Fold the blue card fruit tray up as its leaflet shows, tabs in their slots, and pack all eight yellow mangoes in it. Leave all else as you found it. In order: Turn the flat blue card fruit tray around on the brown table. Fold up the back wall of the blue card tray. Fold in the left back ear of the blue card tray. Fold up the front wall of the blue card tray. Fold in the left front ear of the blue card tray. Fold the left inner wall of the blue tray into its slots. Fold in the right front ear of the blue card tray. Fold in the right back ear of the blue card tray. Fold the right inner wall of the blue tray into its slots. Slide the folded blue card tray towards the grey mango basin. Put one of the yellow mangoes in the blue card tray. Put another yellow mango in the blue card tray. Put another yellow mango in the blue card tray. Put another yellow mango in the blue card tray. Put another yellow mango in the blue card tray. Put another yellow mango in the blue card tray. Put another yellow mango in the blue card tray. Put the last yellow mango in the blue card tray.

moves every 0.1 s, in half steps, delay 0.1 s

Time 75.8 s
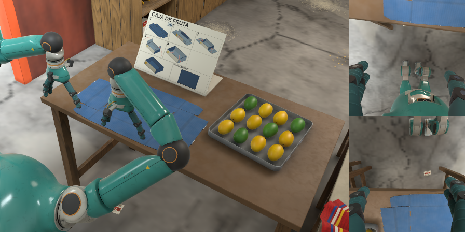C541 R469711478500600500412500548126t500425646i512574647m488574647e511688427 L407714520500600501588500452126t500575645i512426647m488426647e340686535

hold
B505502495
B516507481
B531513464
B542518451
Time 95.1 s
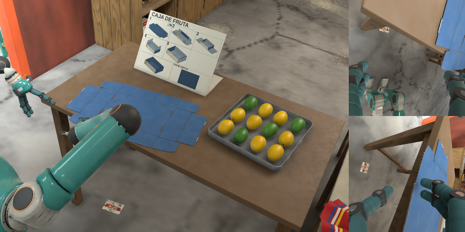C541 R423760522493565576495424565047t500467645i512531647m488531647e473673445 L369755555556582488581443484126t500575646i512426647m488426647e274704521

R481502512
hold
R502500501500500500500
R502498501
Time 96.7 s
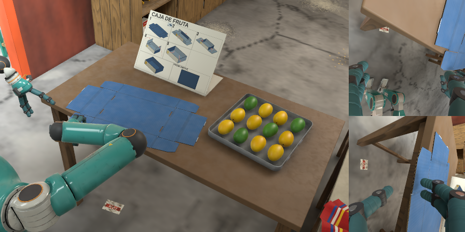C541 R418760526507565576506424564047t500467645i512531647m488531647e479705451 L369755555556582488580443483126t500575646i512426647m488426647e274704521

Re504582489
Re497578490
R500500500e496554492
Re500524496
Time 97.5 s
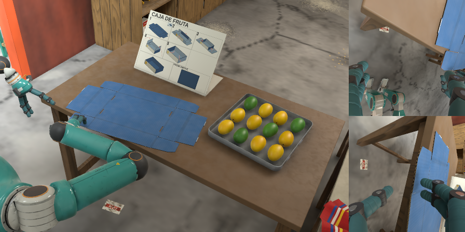C541 R418760526508565576506424564047t500467645i512531647m488531647e480726448 L369755555556582488580443484126t500575646i512426647m488426647e274704521

R505498544
R506498551i500495500m500495500
R506498547t500505500i500495500m500495500
R504500529t500505500i500495500m500495500
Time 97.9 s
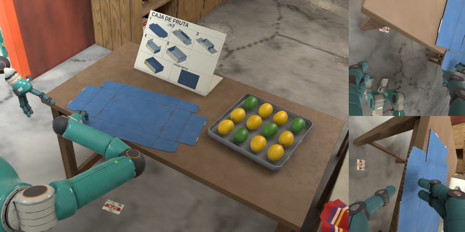C541 R419760535508565576506424564038t500472645i512527647m488527647e478725450 L369755555556582488580443484126t500575646i512426647m488426647e274704521

R503500510t500505500i500495500m500495500
Rt500505500i500495500m500495500
Rt500505500i500495500m500495500
R500500500t500505500i500495500m500495500
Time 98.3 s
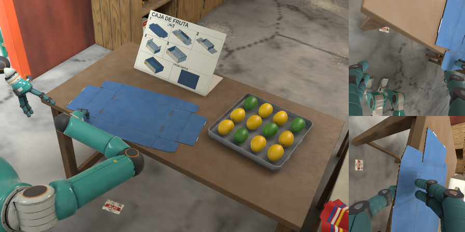C541 R419760537508565576506424564026t500478645i512521647m488521647e477725451 L369755555556582488580443484126t500575646i512426647m488426647e274704521

Rt500499500i500495500m500495500
Rt500498500i500495500m500495500
Rt500498500i500495500m500495500
Ri500495500m500495500
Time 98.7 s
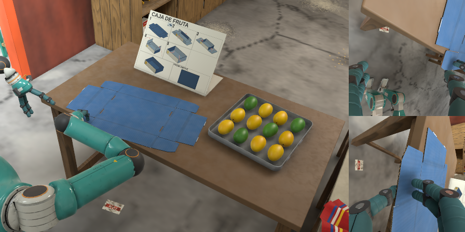C541 R419760537508564576506424564020t500478646i512515647m488515647e477725451 L369755555556582488580443484126t500575646i512426647m488426647e274704521

Ri500495500m500495500
Ri500495500m500495500
Ri500495500m500495500
Ri500495500m500495500
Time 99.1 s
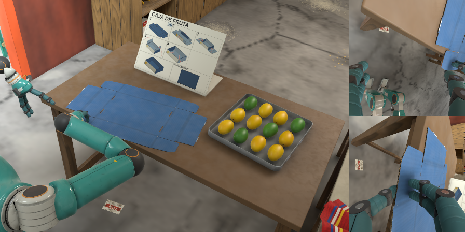C541 R419760537508564576506424564015t500478646i512510647m488510647e477725451 L369755555556582488580443484126t500575646i512426647m488426647e274704521

Rt500501500i500499500m500499500
Rt500511496i500493496m500493496
Rt500524490i500484491m500484491
Rt500533482i500476486m500476486
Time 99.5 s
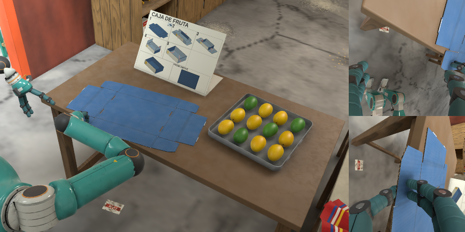C541 R419760537508564576506423564008t500481645i512506646m488506646e477725451 L369755555556582488580443484126t500575646i512426647m488426647e274704521

Rt500529484i500476486m500476486
Rt500526486i500474485m500474485
hold
R500508494496496500500
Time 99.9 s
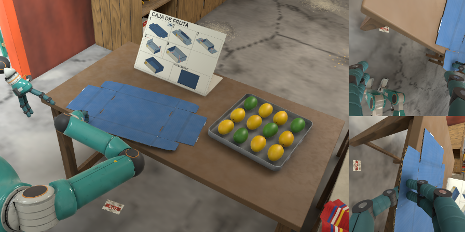C541 R419759537508563577506422563002t500487643i512506646m488506646e477725451 L369755555556582488580443484126t500575646i512426647m488426647e274704521

R501502468496484500500e527486474
R501494439494472500500
R504492425494464498500
R508496426496462499500
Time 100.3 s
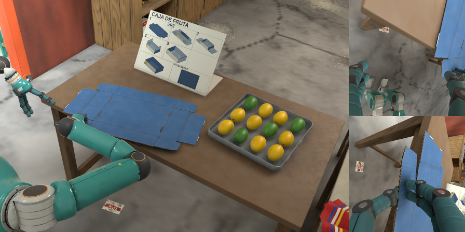C541 R419758529497563577497423563000t500486643i512503645m488504645e483723445 L369755555556582488580443484126t500575646i512426647m488426647e274704521

R511496430497462501500i500479487m500477486
R514500433497462501500
R517502436496460500500e541458417
R520502439496460500500e535450417
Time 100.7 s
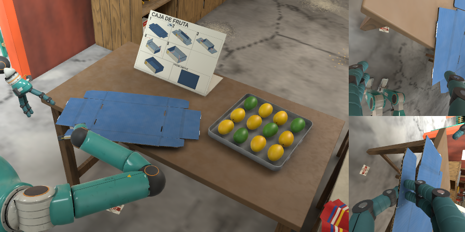C541 R422757513476564573479423560000t500486643i512502644m488503645e494719428 L369755555556582488580443484126t500575646i512426647m488426647e274704521

R525500445497462501500e528448419
R528502448497462501500
R529502455496462500500
R531500462498464499500
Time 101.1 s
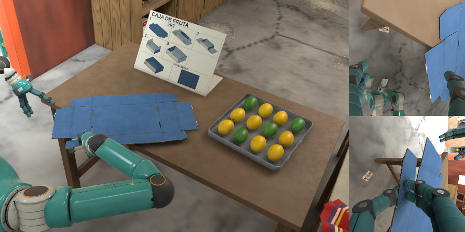C541 R427757501456564563463423552000t500486643i512502644m488503644e501709410 L369755555556582488580443484126t500575646i512426647m488426647e274704521

R531500469498464499500e504492461
R532500471498464499500t500526485i500480488m500479488e503516469
R536500477497462501500
R543500482497460501500
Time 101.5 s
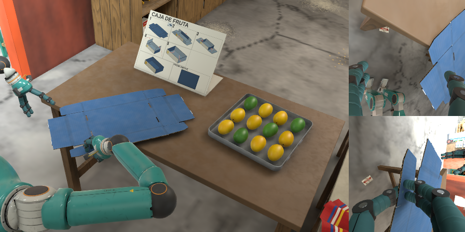C541 R435757494442564550451423541000t500486644i512502644m488503644e502706400 L369756555556582488580443484126t500575646i512426647m488426647e274704521

R547498490498460499500
R547500494498460499500
R549500499498460499500
R550500504501462498500
